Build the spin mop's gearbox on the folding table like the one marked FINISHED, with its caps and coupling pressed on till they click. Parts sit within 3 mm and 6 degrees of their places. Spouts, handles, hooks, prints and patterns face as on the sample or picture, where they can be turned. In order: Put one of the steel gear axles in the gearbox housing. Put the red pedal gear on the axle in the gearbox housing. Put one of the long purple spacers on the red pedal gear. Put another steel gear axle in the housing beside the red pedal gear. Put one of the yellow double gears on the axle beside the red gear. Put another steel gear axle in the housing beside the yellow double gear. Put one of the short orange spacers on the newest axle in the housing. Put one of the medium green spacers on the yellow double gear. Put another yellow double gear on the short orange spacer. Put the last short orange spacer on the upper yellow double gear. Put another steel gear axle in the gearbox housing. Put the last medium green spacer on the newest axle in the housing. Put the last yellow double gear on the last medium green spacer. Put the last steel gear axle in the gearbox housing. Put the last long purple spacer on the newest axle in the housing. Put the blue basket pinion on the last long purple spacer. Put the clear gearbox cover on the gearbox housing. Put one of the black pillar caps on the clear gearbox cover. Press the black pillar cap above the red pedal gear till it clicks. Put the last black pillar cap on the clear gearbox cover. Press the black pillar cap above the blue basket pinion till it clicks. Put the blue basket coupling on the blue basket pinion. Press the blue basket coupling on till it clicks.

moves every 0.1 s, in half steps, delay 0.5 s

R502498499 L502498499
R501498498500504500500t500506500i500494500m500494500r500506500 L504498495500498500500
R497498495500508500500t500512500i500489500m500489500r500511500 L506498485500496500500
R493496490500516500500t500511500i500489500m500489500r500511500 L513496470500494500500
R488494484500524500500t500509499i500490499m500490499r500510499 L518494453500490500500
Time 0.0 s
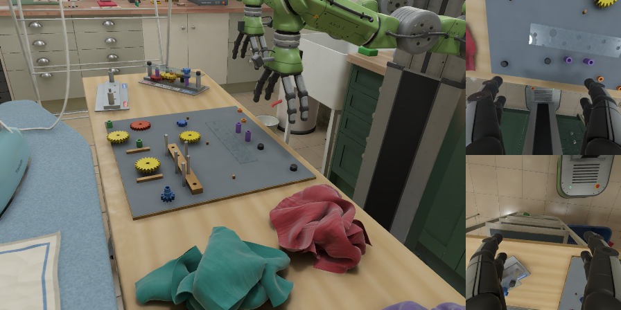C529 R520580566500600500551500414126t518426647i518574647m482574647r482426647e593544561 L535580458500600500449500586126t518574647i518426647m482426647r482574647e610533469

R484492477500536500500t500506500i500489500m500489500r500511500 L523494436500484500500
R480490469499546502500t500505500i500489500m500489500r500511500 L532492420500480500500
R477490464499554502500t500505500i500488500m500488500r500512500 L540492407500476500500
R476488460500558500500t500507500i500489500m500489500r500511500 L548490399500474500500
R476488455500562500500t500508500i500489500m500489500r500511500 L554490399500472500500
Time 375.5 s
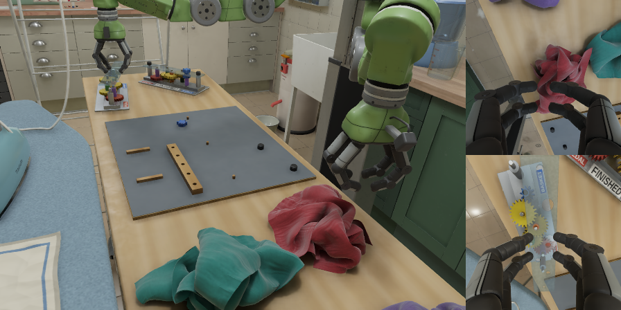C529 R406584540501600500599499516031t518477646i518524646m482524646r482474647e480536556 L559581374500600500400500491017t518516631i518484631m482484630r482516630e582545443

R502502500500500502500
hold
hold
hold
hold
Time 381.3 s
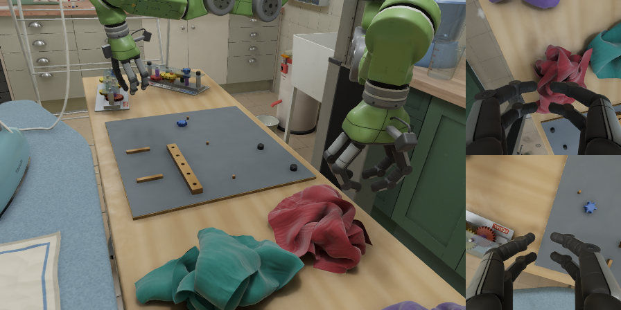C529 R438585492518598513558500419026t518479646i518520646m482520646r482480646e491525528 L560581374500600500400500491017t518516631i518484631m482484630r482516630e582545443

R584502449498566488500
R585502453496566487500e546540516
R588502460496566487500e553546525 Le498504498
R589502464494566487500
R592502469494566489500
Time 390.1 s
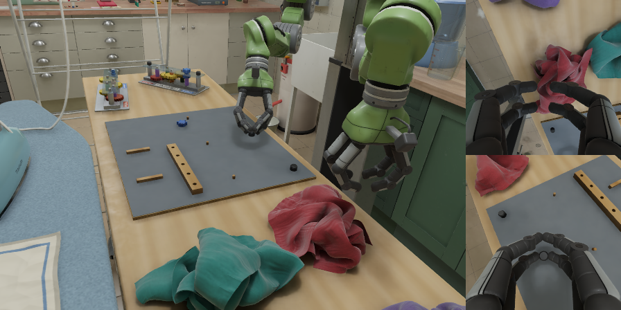C529 R513593459493581442401500512000t518493646i518506646m482515646r482485646e550559563 L560581374500600500400500491017t518516631i518484631m482484630r482516630e581545443

R402486553502524502500
R402486553502524500500
R402486555500524500500
R402484555500524502500
R402486555500524502500
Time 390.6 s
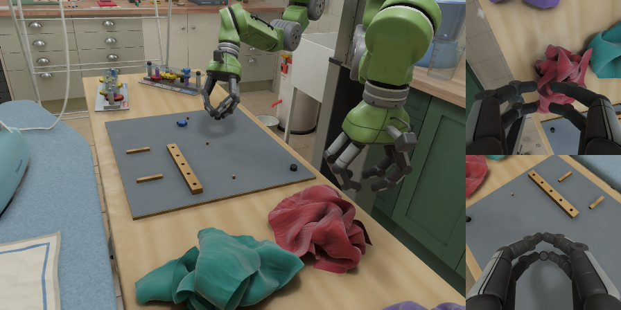C529 R490589471483581444404500529000t518493646i518506646m482515646r482485646e548557564 L560581374500600500400500491017t518516631i518484631m482484630r482516630e581545443

R402486553500524502500
R402486553500524502500
R402486553502524502500
R402488555502526500500
R402486555500526500500
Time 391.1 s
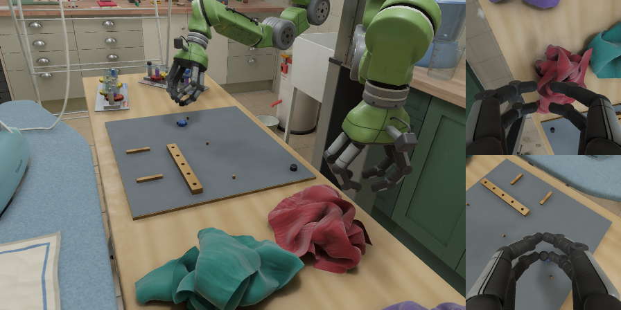C529 R464585485472581449413501549000t518493646i518506646m482515646r482485646e541555562 L560581374500600500400500491017t518516631i518484631m482484630r482516630e581545443

R404490553500524502500
R406492551500522502500i500497498
R413496548502522502500
R422498544500520502500
R433502537500516502500
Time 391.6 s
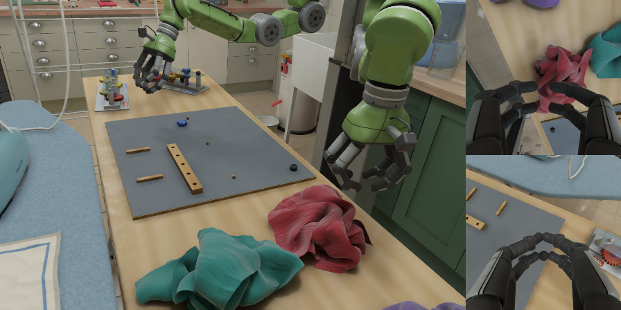C529 R438582498462582456425501566000t518493646i518506646m482515646r482485646e528552559 L560581374500600500400500491017t518516631i518484631m482484630r482516630e582545443

R444506531500514502500
R458514523502512502500
R471518517500508500500
R484516512500504500500
R493510505500502502500
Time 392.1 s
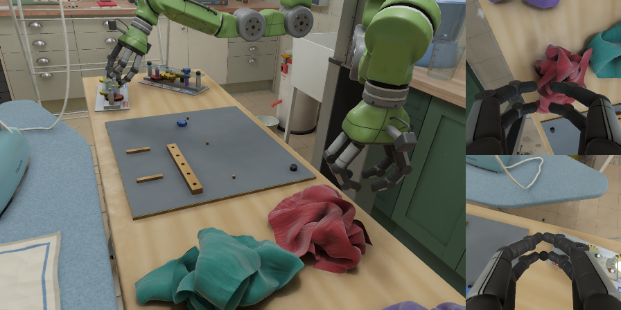C529 R415582510455581464438501578000t518493646i518506646m482515646r482485646e515548558 L559581374500600500400500491017t518516631i518484631m482484630r482516630e582545443

R500506502
hold
hold
R502498502
hold
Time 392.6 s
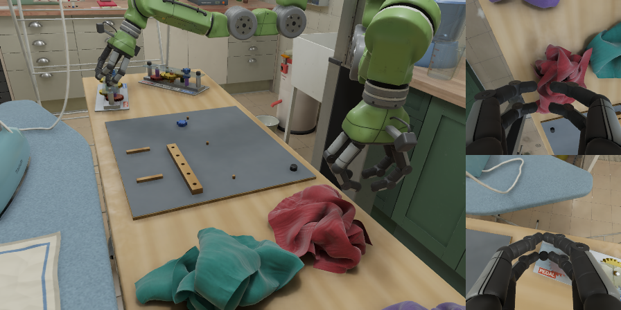C529 R408586514453582467443500582000t518493646i518506646m482515646r482485646e510548558 L559581374500600500400500491017t518516631i518484631m482484630r482516630e582545443

R501500504
R501502504
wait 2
R502502502
R502504502
R502506502i500496499
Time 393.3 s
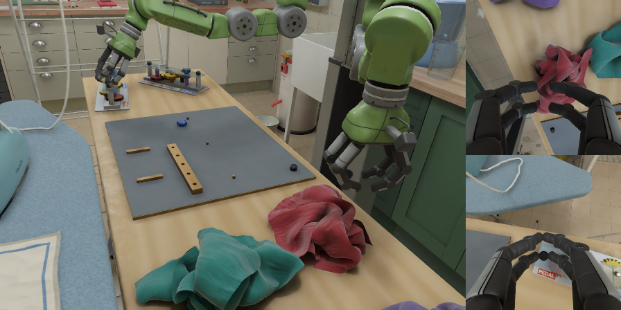C529 R408586514452581467443500582000t518493646i518506646m482515646r482485646e511548558 L560581374500600500400500491017t518516631i518484631m482484630r482516630e582545443

R502506502
Re492518497
hold
R500498502
hold
hold
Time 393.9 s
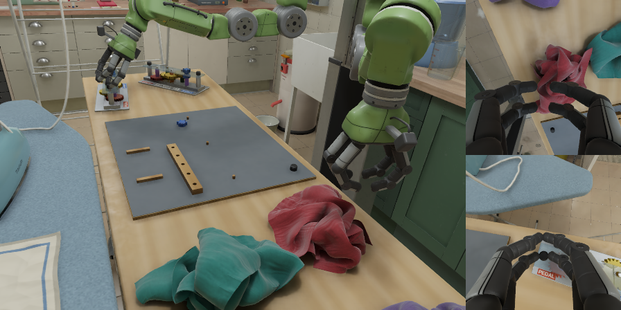C529 R408587514452581467443500582000t518493646i518506646m482515646r482485646e511549558 L560581374500600500400500491017t518516631i518484631m482484630r482516630e582545443

hold
R502502502
R502504502
R502504502
R502502502
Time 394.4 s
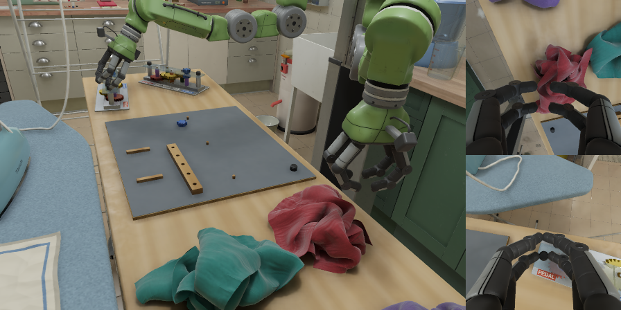C529 R408588514452581467443500582000t518493646i518506646m482515646r482485646e510550558 L560581374500600500400500491017t518516631i518484631m482484630r482516630e582545443

Rt500498499i500501499m500498499r500502499
Rt500491500i500510500m500502500r500498500
Rt500486500i500515500m500505500r500495500
Rm500505500r500495500
hold
